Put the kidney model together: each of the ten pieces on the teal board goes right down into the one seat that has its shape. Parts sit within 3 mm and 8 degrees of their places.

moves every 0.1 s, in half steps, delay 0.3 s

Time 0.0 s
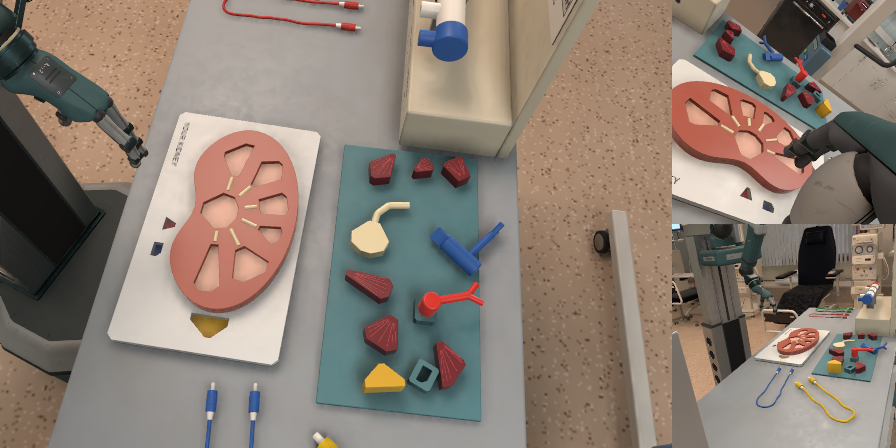C564 R431660359500600500591500458096t515488623i521606624m504606625e442530350

hold
Rm500498500
Ri498500500m500481499
Ri496500500m500456485
Ri495500500m501445462
Rm502460457
Ri498500500m502483469
Rm501496487
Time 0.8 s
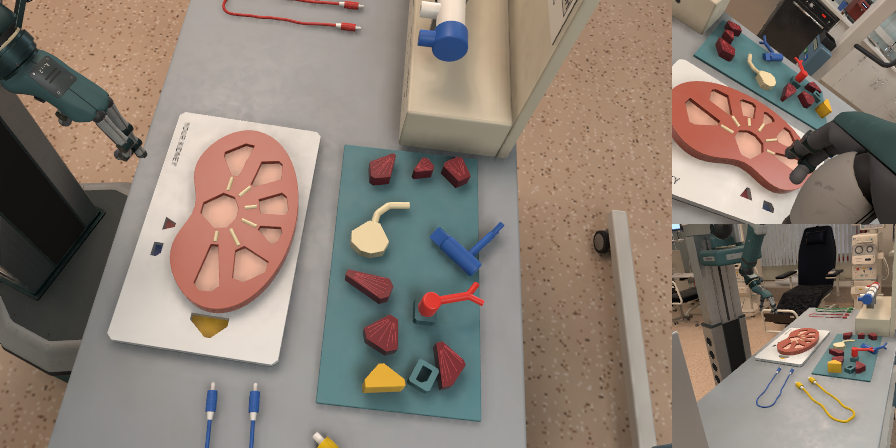C564 R431660359500600500591500458085t515488623i518605624m504572617e442530350

Rm500499494
Rt500501500i500499500m500500496
R516494493t500505501i500496501
R540488486t500506501i500495501
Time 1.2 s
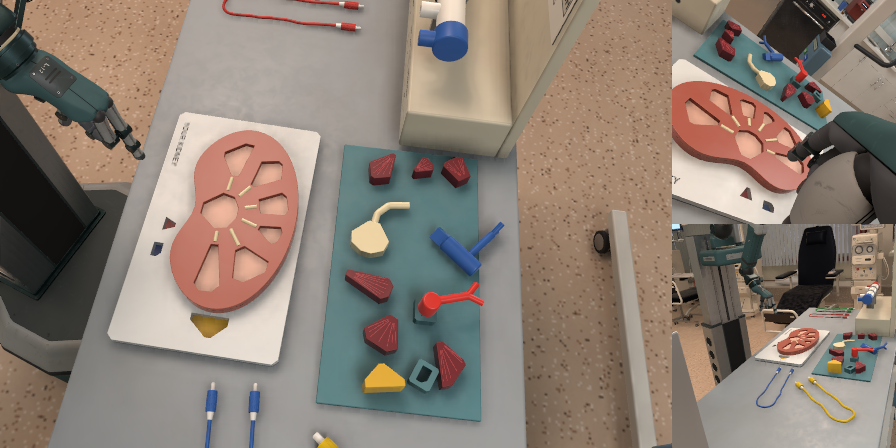C564 R431660359500600500591500458071t515488623i516605624m506544578e442530350

R566478476500498500500t500507502i500493502m500500499
R586472467t500514503i500485503m500500497
R597468462500498500500t500506501i500494501m500500499
R600468462500498500500t500511501i500490501m500500498
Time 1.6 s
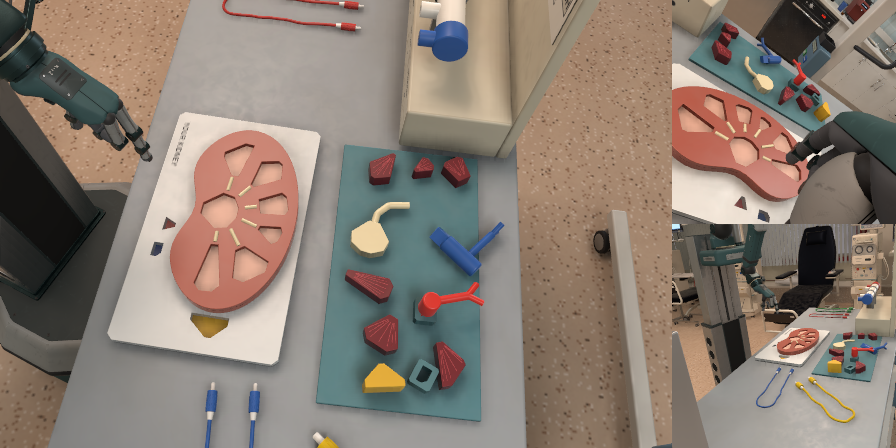C564 R437659357500600501591500458064t515493624i516601625m506544575e441526351

R600466462t500516500i500485500m500500497
R600466462t500494499i500506499m500500501
R600466462500498500500t500488498i500513498
R600468462m500500503
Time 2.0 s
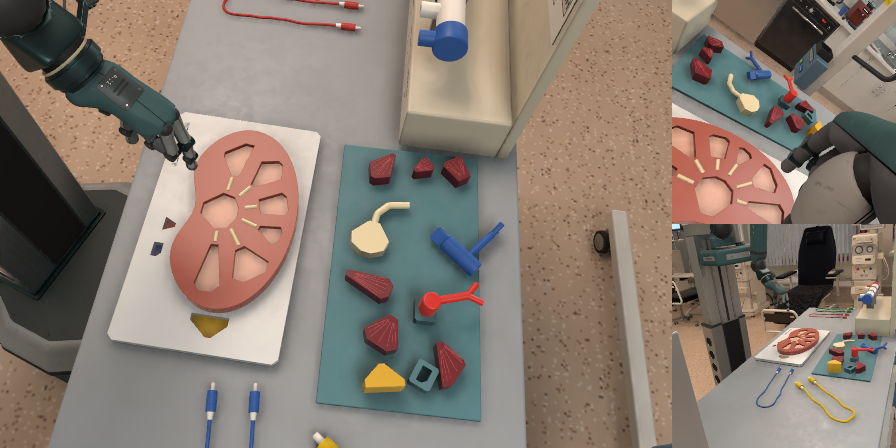C564 R457652350500600501591500459046t515505626i516588627m506544572e436513354

R600468462
R600468462
R600466462
R599468460
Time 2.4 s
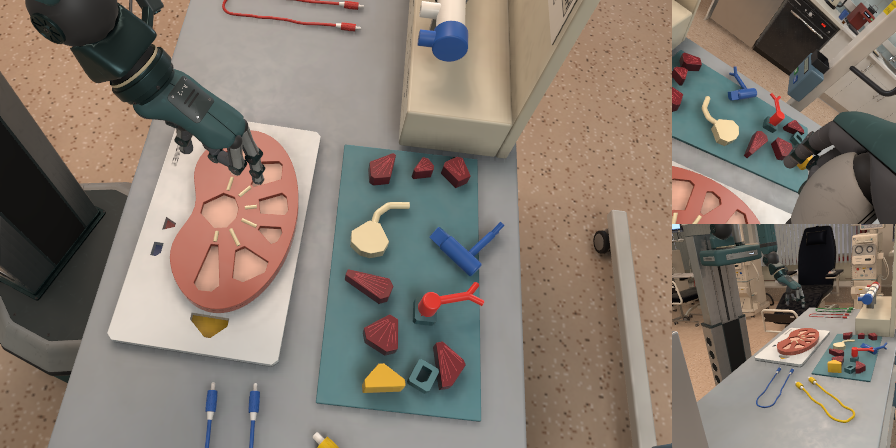C564 R477646342500600501592501460058t515497625i516597626m506544574e433507356

R599468460499500499500
R600468462
R599468463
R595468464499500499500
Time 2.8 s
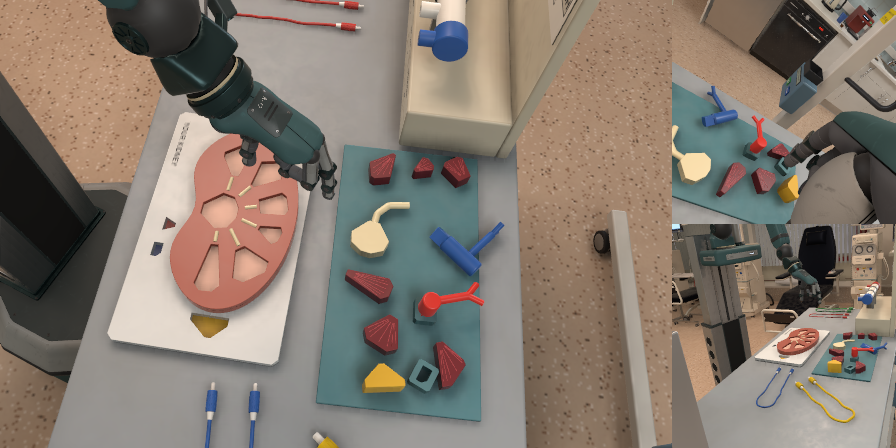C564 R498639334500600501592501460059t515496624i516597625m506544574e433507357

R579474469
R562480474
R540486483499500499500
R517494494
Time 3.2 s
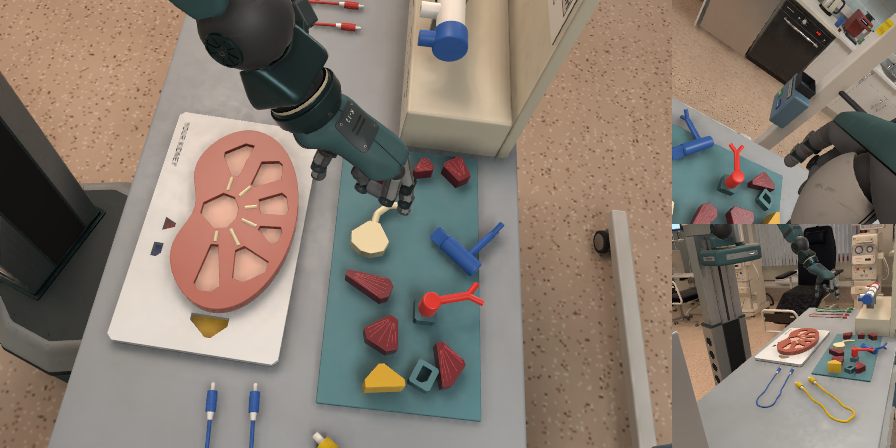C564 R518633326500600501592500461059t515496624i516597625m506544574e436513356

hold
hold
hold
R501502499500500500500
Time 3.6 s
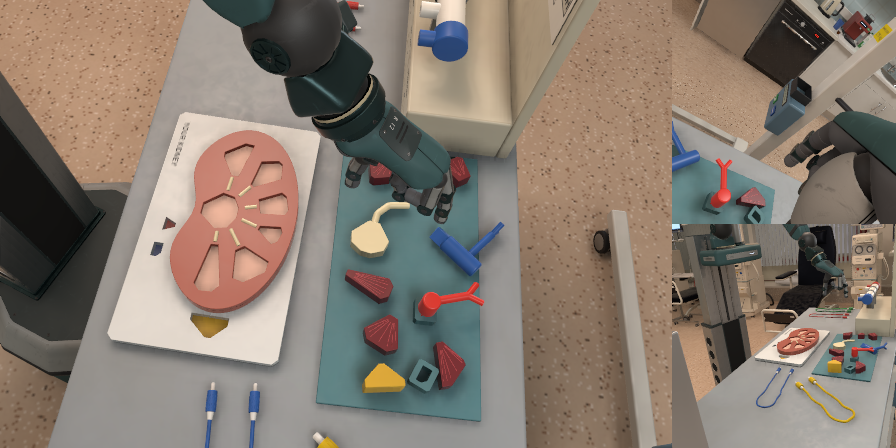C564 R525631324500600501592500461059t515496624i516597625m506544574e438517355

R501510499e500510500
R500522500e500522500
R499534501e499534501
R500542500e499542501
R500550500e501548499
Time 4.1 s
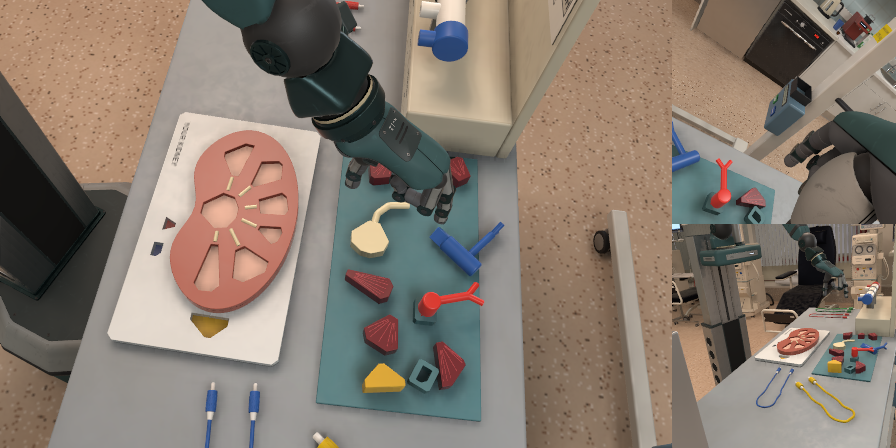C564 R525631324500600501592500461059t515496624i516597625m506544574e439517355

R500554500e504550499
R500550500e501548499
R500544500e500544500
R500542500e500542500
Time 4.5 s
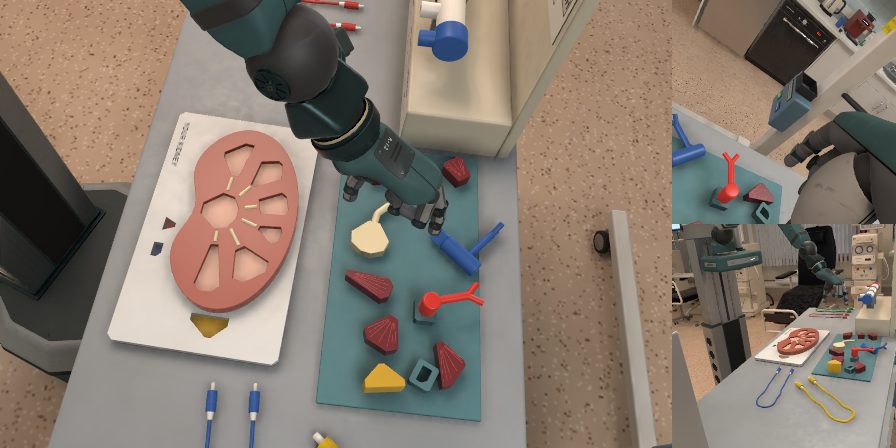C564 R525640324500600501592500461059t515496624i516597625m506544574e439526355

R499540499e500540500
R499540499e500540500
R500538500e499538501
R500540500e500542500
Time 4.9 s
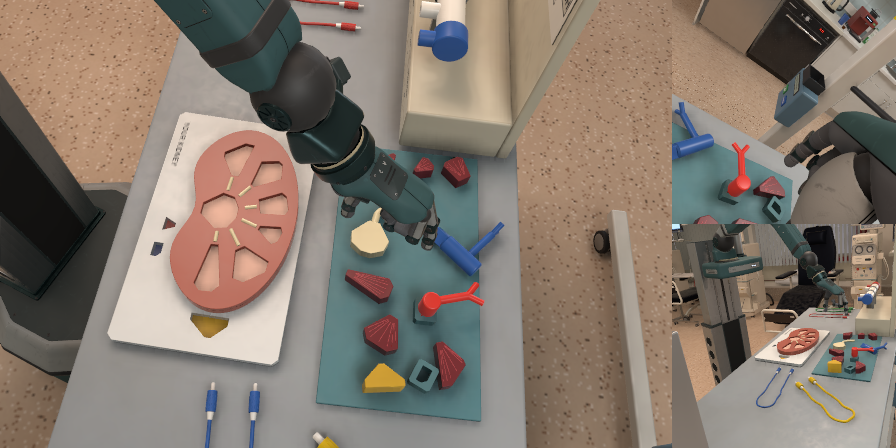C564 R525650324500600501592500461059t515496624i516597625m506544574e439535355

R500544500e500544500
R500542500e500544500
R500542500e500542500
R500542500e500542500
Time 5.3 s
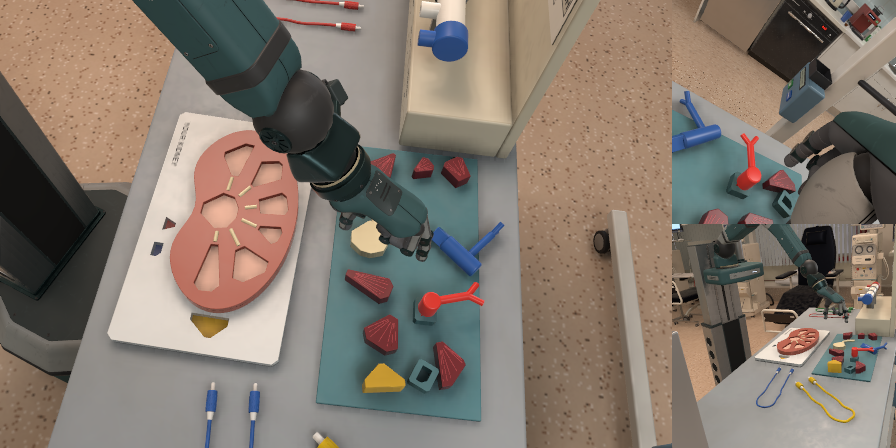C564 R525659324500600501592500461059t515496624i516597625m506544574e439546355

R500544500e500544500
R500544500e500544500
R500540500e500542500
R500540500e500542500
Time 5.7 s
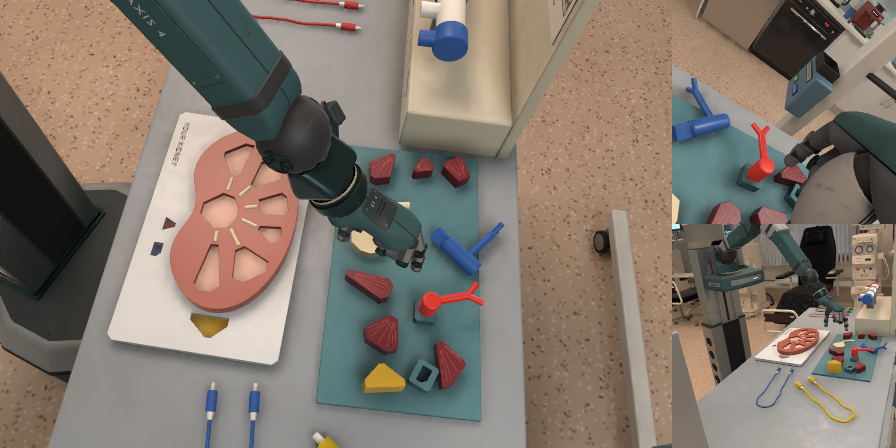C564 R525667324500600501592500461059t515496624i516597625m506544574e439553355

R500542500e500544500
R500542500e500544500
R500536500e497538500
R500526500e496530501
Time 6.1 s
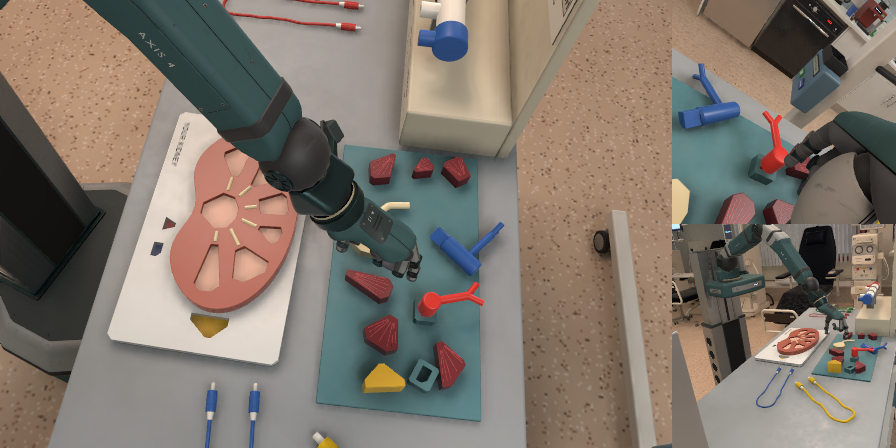C564 R525676324500600501592500461059t515496624i516597625m506544574e439562355

R499516499
hold
R500500500
hold
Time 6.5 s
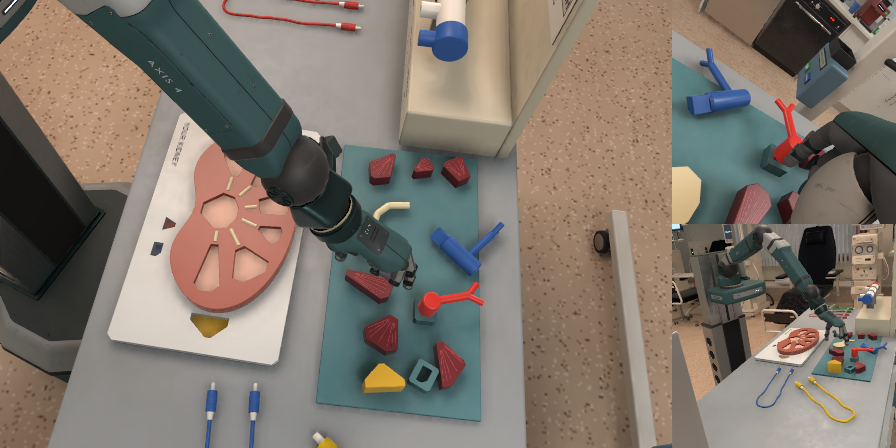C564 R525684324500600501592500461059t515496624i516597625m506544574e438570355

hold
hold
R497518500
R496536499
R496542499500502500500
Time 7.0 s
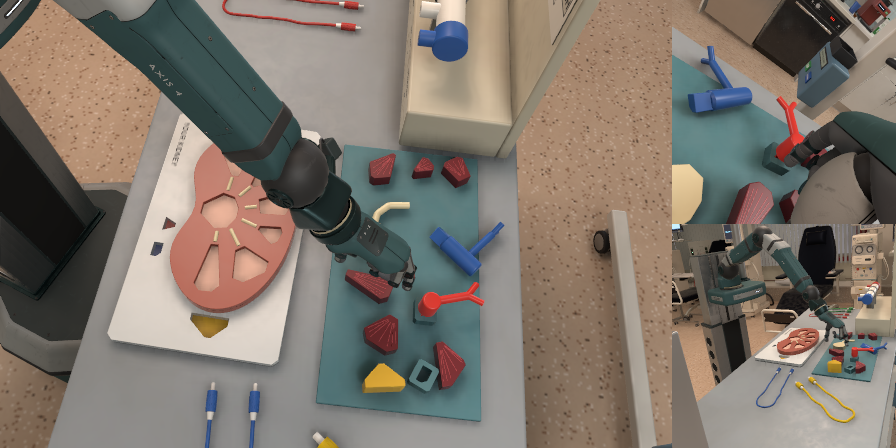C564 R525684324500600501592500461059t515496624i516597625m506544574e438570355

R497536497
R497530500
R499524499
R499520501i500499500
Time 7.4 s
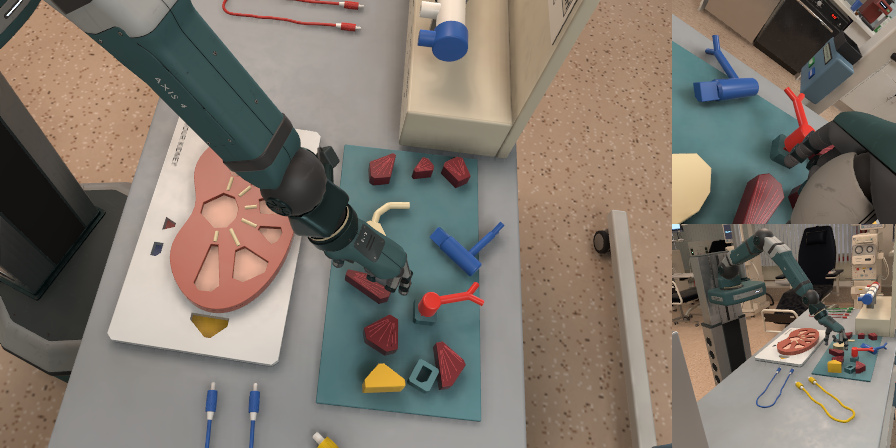C564 R525690324500600501592500461059t515496624i516597625m506544574e440574354

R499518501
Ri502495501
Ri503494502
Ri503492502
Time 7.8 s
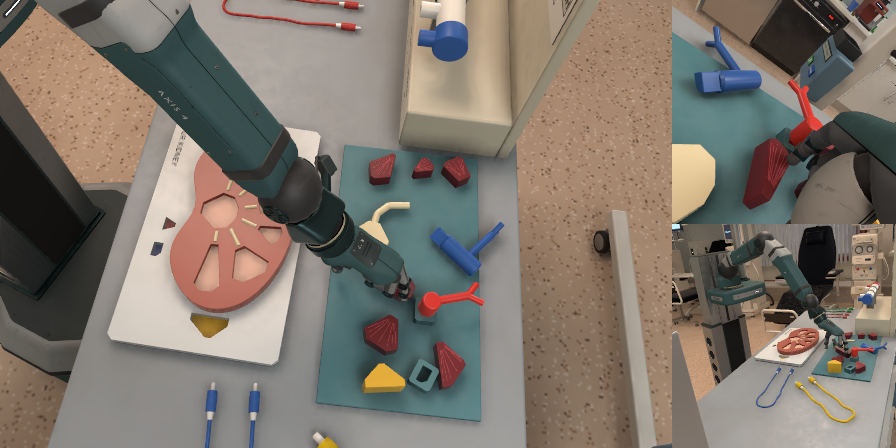C564 R525693323502600500592498460061t515496624i513601624m506544574e441576354

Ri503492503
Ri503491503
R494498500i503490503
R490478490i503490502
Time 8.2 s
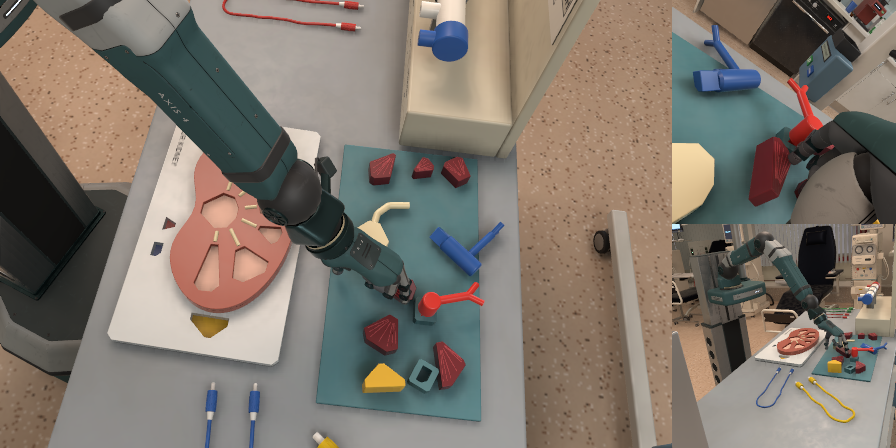C564 R525693323503600500592497460061t515496624i514602624m506544574e441576354

R487454479500502506500i502491502
R487434470499502504500i500499500
R486434472i499505499
R489448477
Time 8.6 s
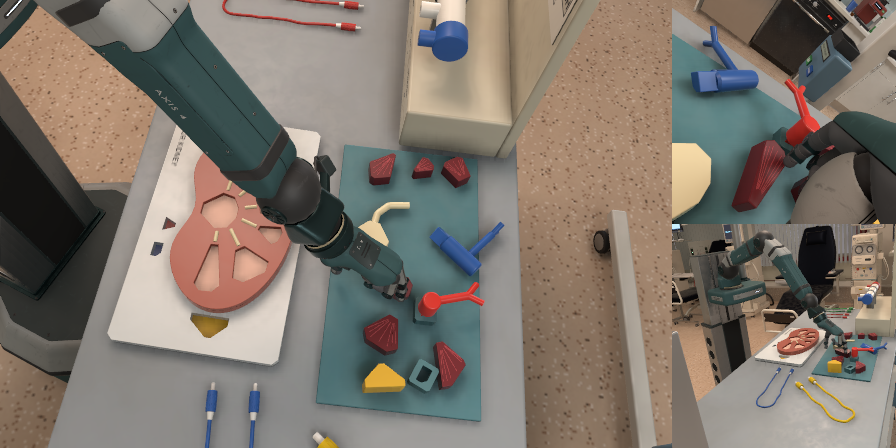C564 R524691322501600500592499460057t515496624i516594626m506544574e440575353

R493468484499500501500i499504499
R497486492
hold
hold
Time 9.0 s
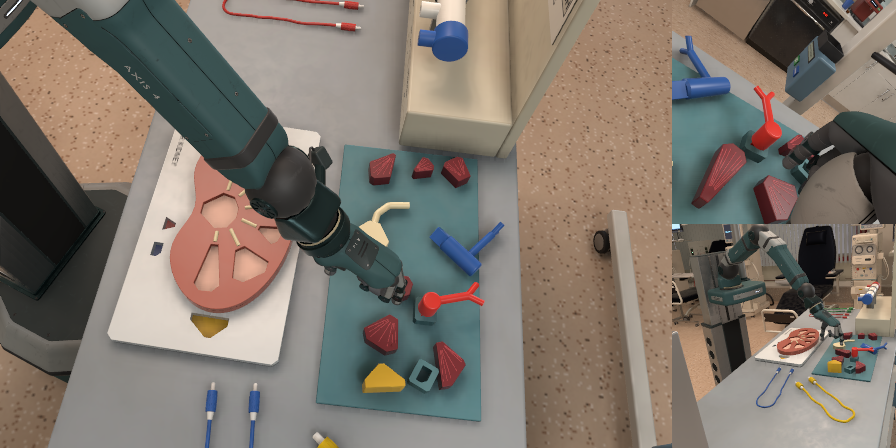C564 R521679317500600499591500459058t515496624i516595626m506544574e435566353

R507516516501500499500
R513528532504498499500
R517534540
R516530535503498500500
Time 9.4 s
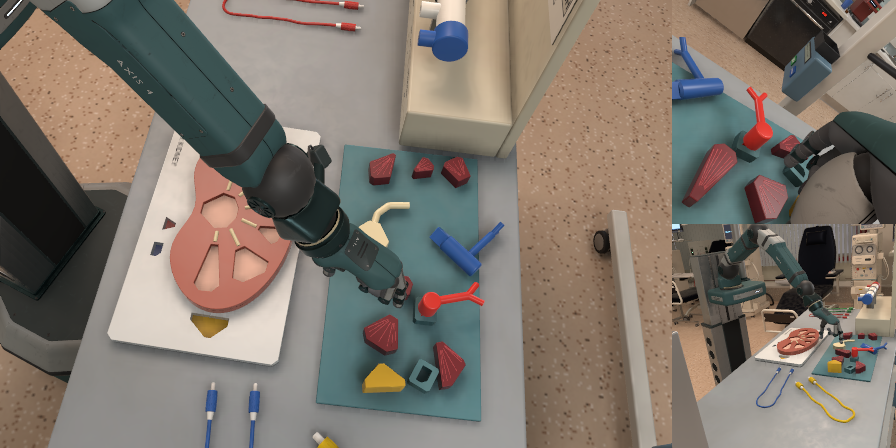C564 R521677315499600499591500459059t515496624i516597626m506544574e435565352

R510520524501498499500
hold
hold
hold
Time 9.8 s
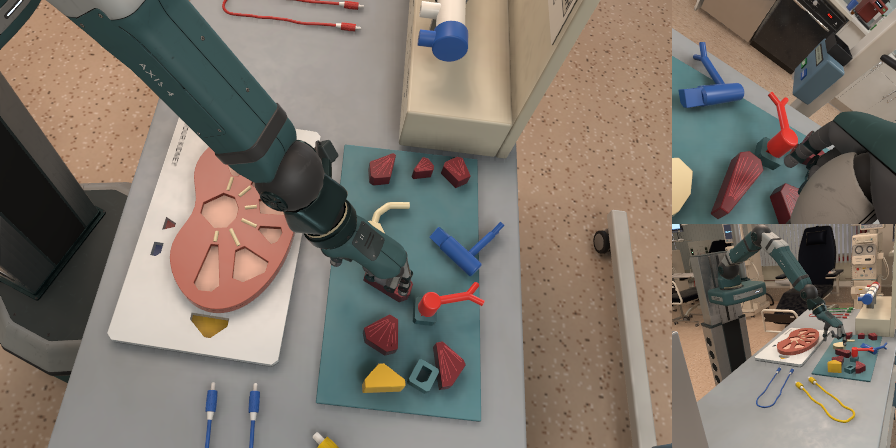C564 R524684323500600501592501460059t515496624i516597626m506544574e438570355

R517500503496494501500
R531500506492486503500
R538500507492484503500
R533500507492486503500
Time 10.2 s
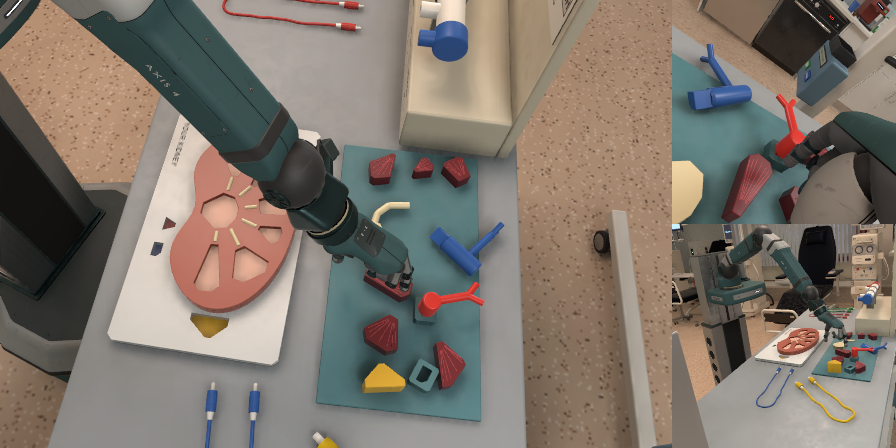C564 R524684324500600501592500461059t515496624i516597626m506544574e438570355

R518500504
R507500501
R500498500500500500500
R500498500
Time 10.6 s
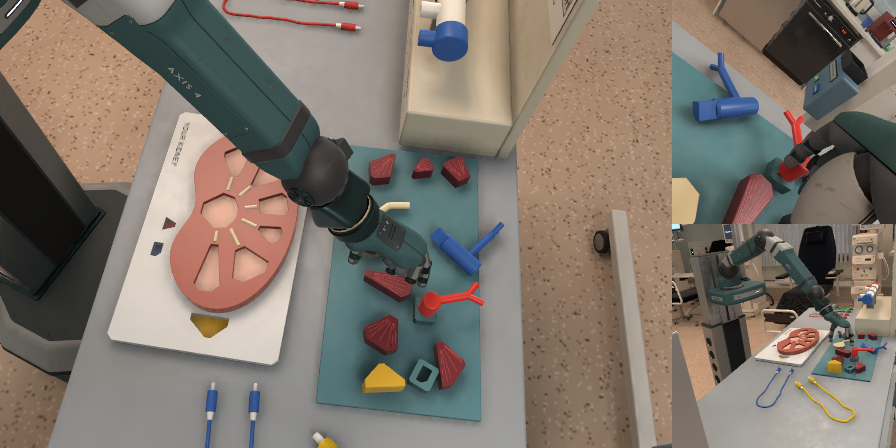C564 R532684325498600495596500471059t515496624i516597626m506544574e441575356

R500500500
R500504500
R500518500
R500532500
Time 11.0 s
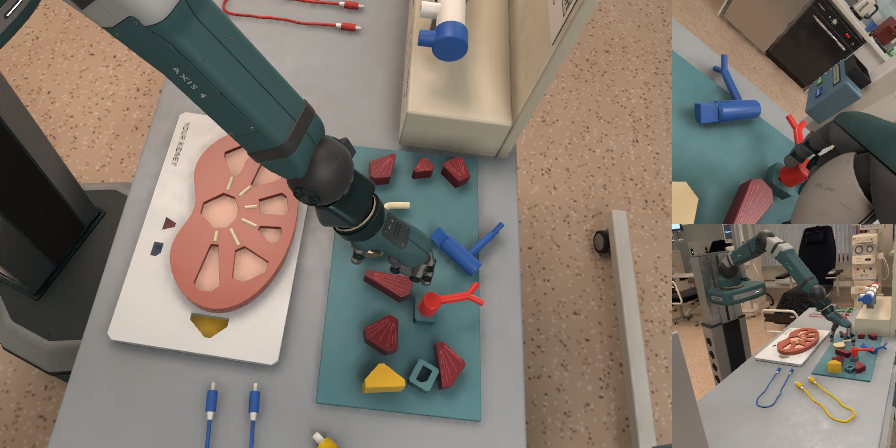C564 R532684325498600495596500471059t515496624i516597626m506544574e441575356

R500538500
R499536499
R499530499
R500524500499498499500
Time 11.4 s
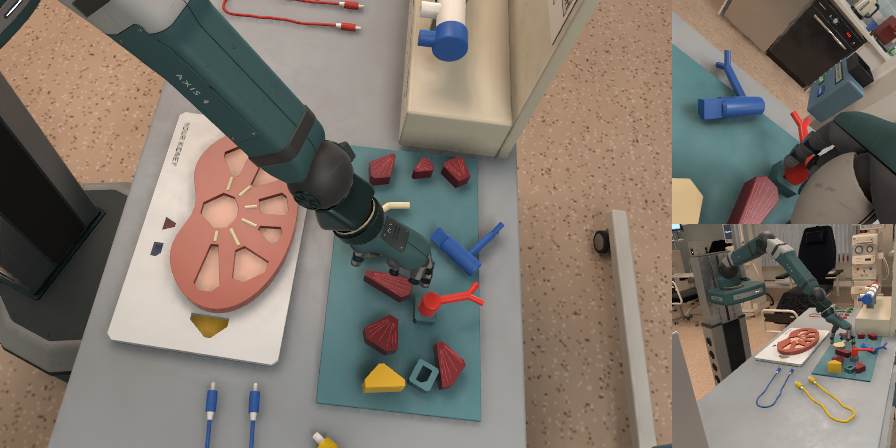C564 R532688325498600495596500471059t515496624i516597626m506544574e442577356

R500514500
R500506500500500500500
hold
hold
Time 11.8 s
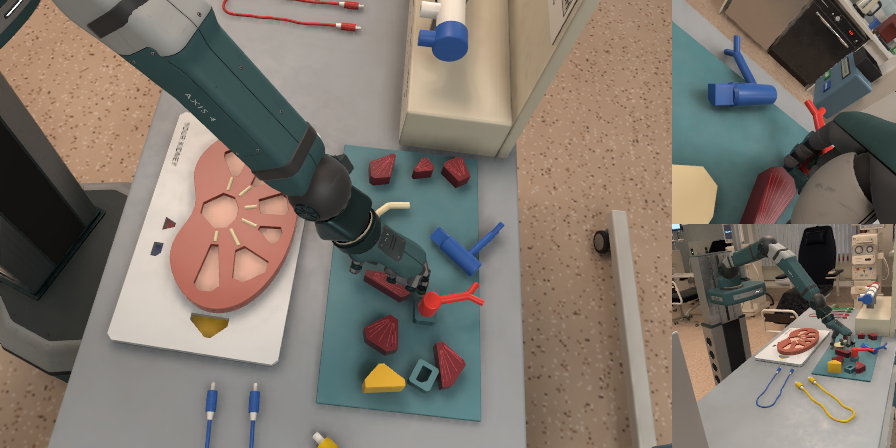C564 R532694325498600494596500472059t515496624i516597626m506544574e443582355

Rt500505500i500495500
hold
Rt500505500
Rt500505500i500496500
Rt500505500i500496500
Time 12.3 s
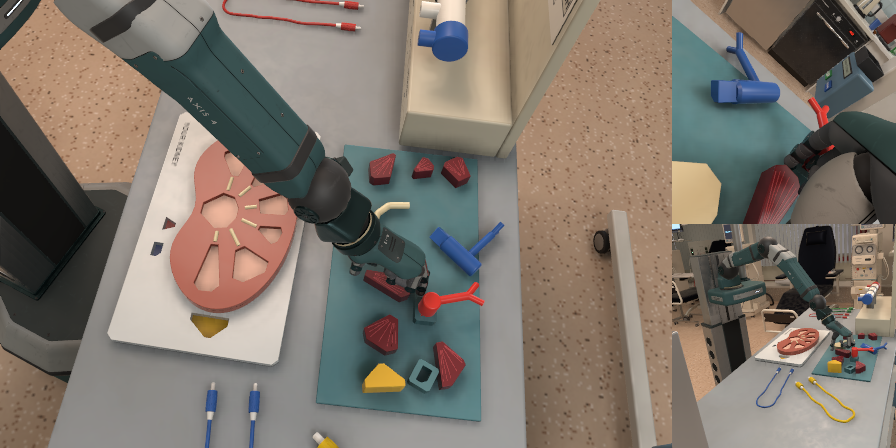C564 R532695325498600494596500471055t515499624i516594626m506544574e444582355

Rt500505500i500496500
Rt499500500i499500500
Rt500504500i500497500m500500499
Rt500508500i500492500m500500497
hold
R497500500t500509500i500491500m500500497
R489500503507510499500m500500497
R480500506514522494500m500500497
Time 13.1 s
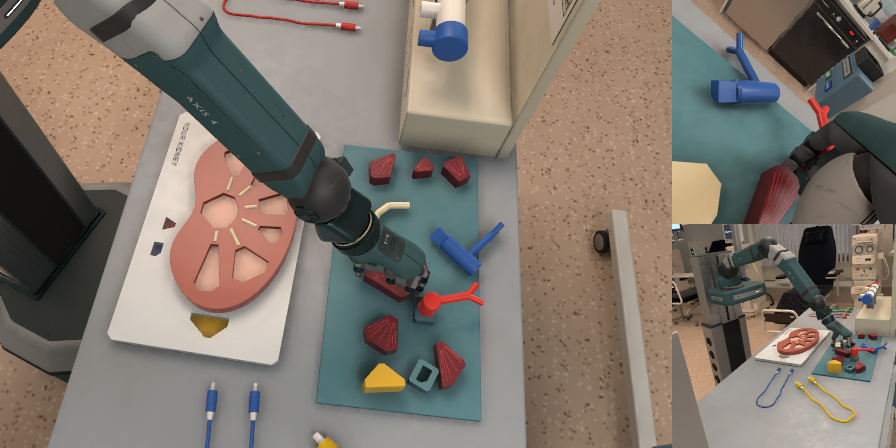C564 R532695325498600494596500472046t515505624i515589625m506544573e444582355

R473500507521532490500m500500497
R470502510523534489500
R470502510524536487500t501509500m500500497
R472504509523536486500
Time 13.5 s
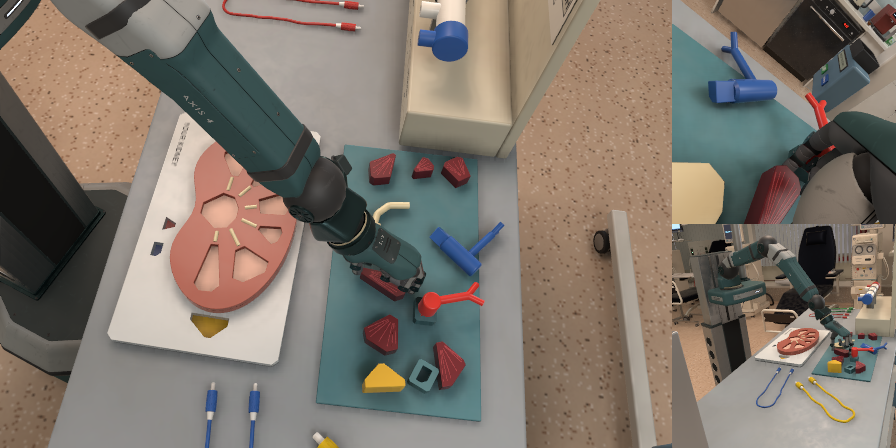C564 R530695325500600499594500465045t515506624i515588625m506544569e443580355

R476504504523536483500m500500497
R482504504523534483500
R487504501523534480500
R493504499521532479500m500501498
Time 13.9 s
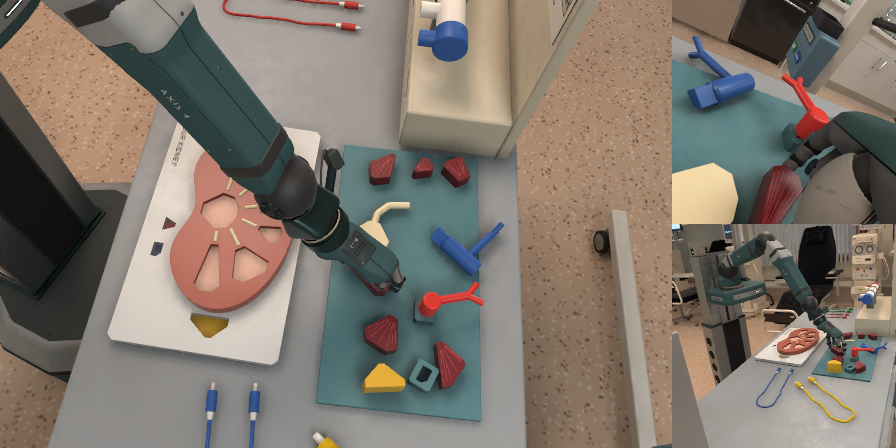C564 R524695328511598515582499442045t515506624i515588625m506544566e441576355

R496504499517526480500
R496504499513520484500
R499502499507512490500
R499502499
